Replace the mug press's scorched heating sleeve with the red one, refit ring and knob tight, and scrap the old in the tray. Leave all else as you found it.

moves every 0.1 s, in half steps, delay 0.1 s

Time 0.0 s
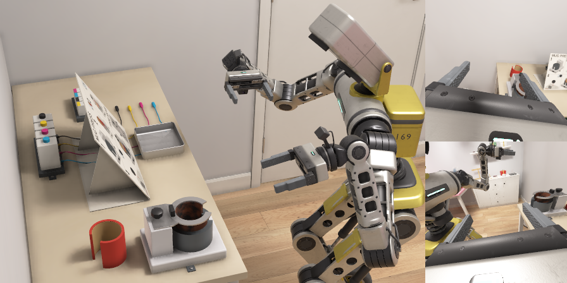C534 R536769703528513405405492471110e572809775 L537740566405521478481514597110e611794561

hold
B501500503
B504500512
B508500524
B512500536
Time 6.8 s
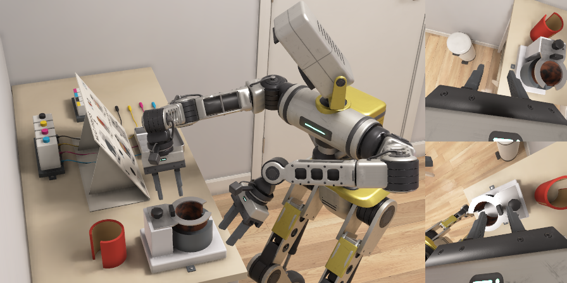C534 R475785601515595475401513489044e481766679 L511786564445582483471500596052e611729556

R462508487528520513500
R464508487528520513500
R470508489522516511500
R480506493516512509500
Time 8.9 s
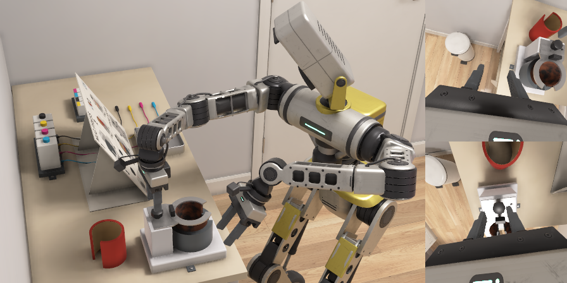C534 R464789598500600500463500593044e489754662 L510786564445582483471500596052e610733555

R502514504500534500500
R502516504500536500500
R502516504500536500500
R502520504500536500500
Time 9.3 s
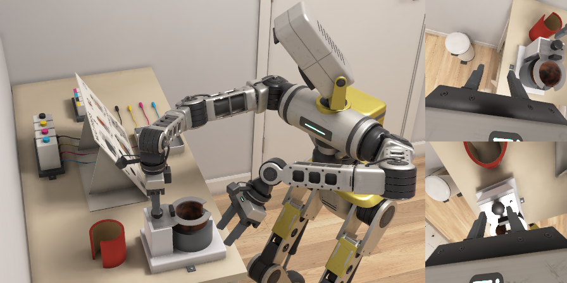C534 R465792599500600500489500599044e488757664 L510786564445582483471500596052e610733555

R502524504500534500500
R502528504500522500500
R502530502500510500500
R500520500
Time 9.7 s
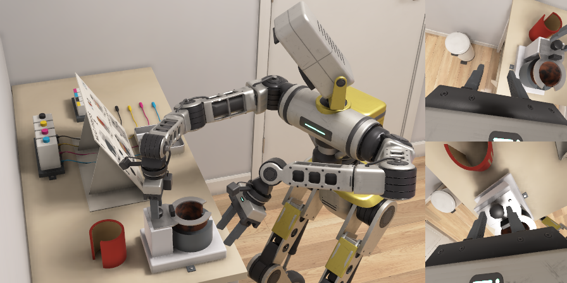C534 R466797599500600500509500600044e487760666 L510786564445582483471500596052e610733555

hold
R500500500
hold
R500500500500500500460
R500500500500500500460
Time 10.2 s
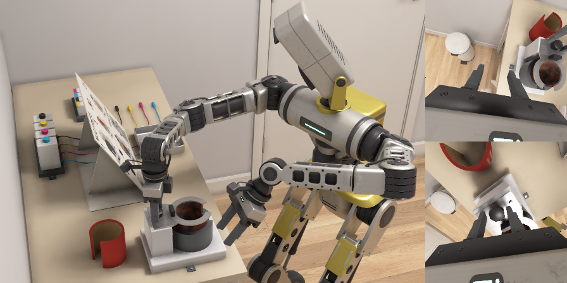C534 R465799599500600500509500600044e486762666 L510786564445582483471500596052e610733555

R500500496500500500467
hold
hold
R500500498
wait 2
R500500496500464500500
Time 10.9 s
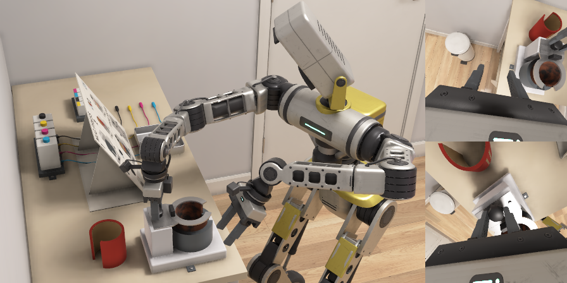C534 R465799600500600501509499600032e486762666 L510786564445582483471500596052e610733555

R500500496500426500500
R500500496500400500500
R500500498500392500500
R500500498500388500500
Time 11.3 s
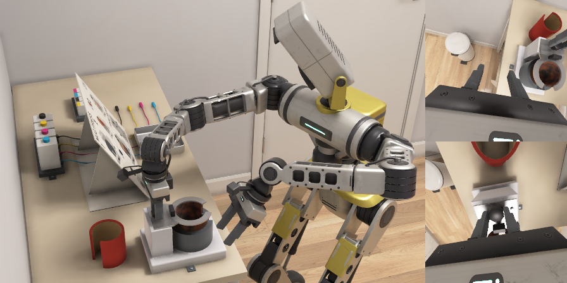C534 R465799600500600500457499590032e486761666 L510786564445582483471500596052e610733555

R500500498500386500500
R500500498500386498500
R500500498500388498500
R500500498500388498500
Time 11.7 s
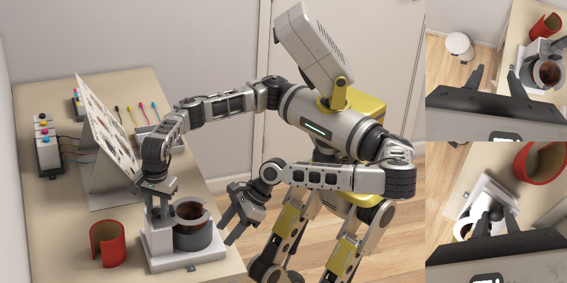C534 R466799600500600501405499530032e486760667 L510786564445582483471500596052e610733555

R500500498500386498500
R500500498500386498500
R500500498500386498500
R500500498500388498500
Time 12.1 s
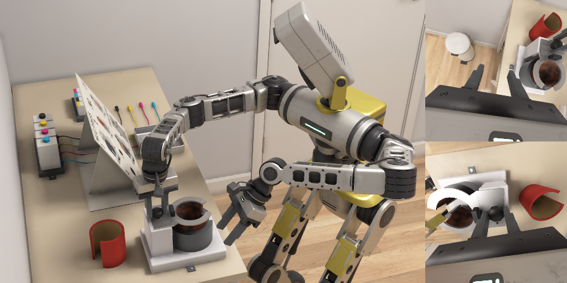C534 R466799600499600500413499451032e486759667 L510786564445582483471500596052e610733555

R500500498500388498500
R500500498502386498500
R500500498502386498500
R500500498502388498500
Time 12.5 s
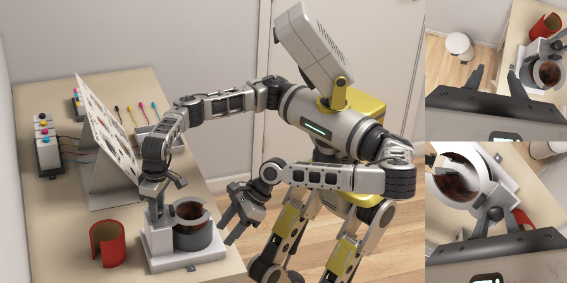C534 R466799600499600499477499403032e486758668 L510786564445582483471500596052e610733555

R498500498502388500500
R498500498502386500500
R498500498502388500500
R498500496500396502500
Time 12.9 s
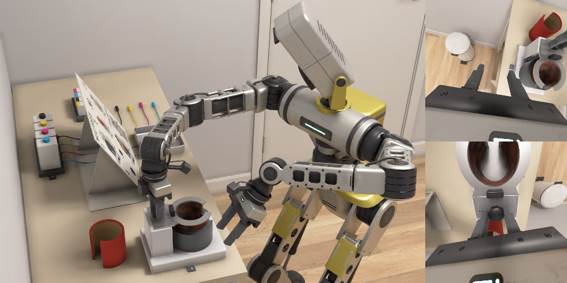C534 R466799600501600500555499417032e486758668 L510786564445582483471500596052e610733555

R498500496500410502500
R498500496500444502500
hold
hold
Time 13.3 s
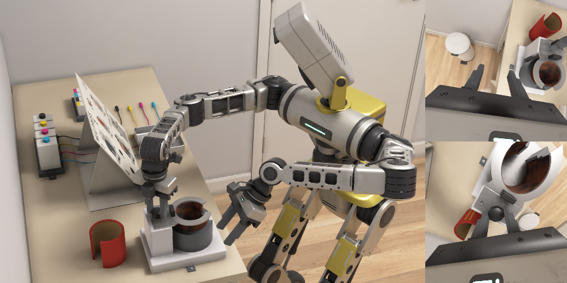C534 R466799600501600500589500455032e486757667 L510786564445582483471500596052e610733555

hold
R500500496500498502512
hold
hold
hold
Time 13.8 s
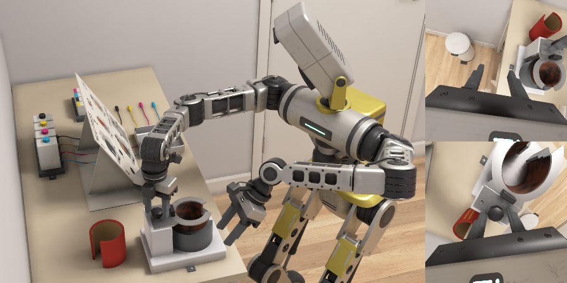C534 R466799599500600500590500456044e486757667 L510786564445582483471500596052e610733555

R500500500500520500500
R500500500500554500500
R500500500500584500500e500506496
R500500500500600500500
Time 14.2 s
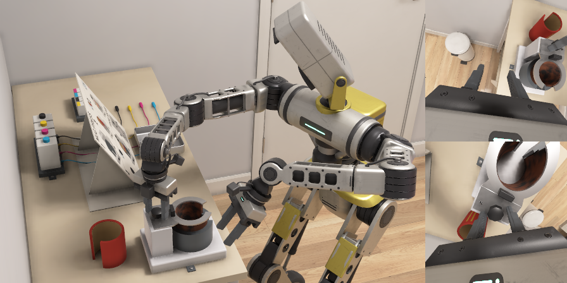C534 R465799599500600500580500440044e486757667 L510786564445582483471500596052e610733555

R500500500500606500500
R500500502500610500500 L500502500
R500500500500610500500
R500500500500610500500
